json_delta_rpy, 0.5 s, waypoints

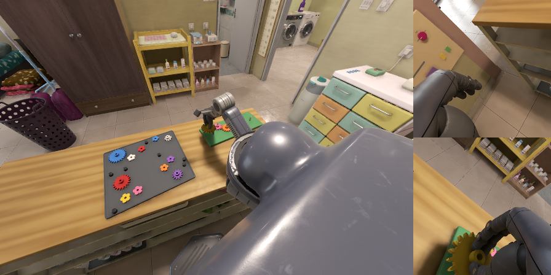R 435 -489 906, 0 0 -100, 89 -46 0, 13, tips 14 31 124, 23 59 125, 6 60 125, -10 43 56, -22 42 51. L 331 410 875, 0 0 -100, -87 -50 0, 96, tips 15 12 123, 21 -106 124, 4 -106 125, -13 -107 122, -28 -104 102. Base. Head -50 48. Camera 83 -61 1419, 43 -51 -74, -76 -65 0

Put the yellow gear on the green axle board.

{"right": {"position": {"x": -14.6, "y": -33.2, "z": -18.4}, "rotation": {"roll": -0.2, "pitch": -0.3, "yaw": -2.1}, "grip": 0.00, "thumb": {"thumb_x": 1.0, "thumb_y": 10.9, "thumb_z": -3.0}, "index": {"index_x": -0.8, "index_y": -4.5, "index_z": -1.6}, "middle": {"middle_x": -0.3, "middle_y": -4.9, "middle_z": -2.0}, "ring": {"ring_x": -0.1, "ring_y": 0.2, "ring_z": -0.2}, "little": {"little_x": 0.6, "little_y": -0.8, "little_z": 0.5}}, "left": {"position": {"x": -0.2, "y": -0.1, "z": 0.1}}, "base": {"forward": 0.0, "left": 0.1, "turn_left": 0.0}}
